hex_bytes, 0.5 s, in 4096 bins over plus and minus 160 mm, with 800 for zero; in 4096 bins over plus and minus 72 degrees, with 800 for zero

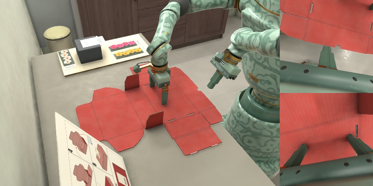R 55 688 791, 0 100 -1, -36 1 93, 110. L 266 647 782, -44 89 -10, -36 -7 93, 0. Base. Camera 703, -2 66 76, 100 3 0

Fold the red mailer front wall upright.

8027FE822800800800000663840AF983B84C822FF2800800800
